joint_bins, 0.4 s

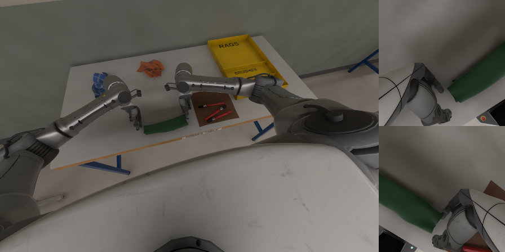R joints 44 38 -59 109 70 -97 75, 465 -115 843, -77 5 -63, 63 -4 -77, 24, tips 14 23 134, 16 79 136, 7 47 80, -11 43 71. L joints 44 39 -58 105 70 -99 63, 483 147 842, -77 6 -63, -63 5 77, 24, tips 14 -22 134, 16 -79 136, 7 -47 80, -11 -43 72. Torso joints 785. Base. Camera 116 -19 1462, 41 -14 -90, -31 -95 0

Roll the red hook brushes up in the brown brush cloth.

121 142 125 163 95 132 145 59 128 128 128 128 128 128 128 128 128 128 128 128 118 145 130 164 98 138 141 59 128 128 128 128 128 128 128 128 128 128 128 128 128 128 128 128
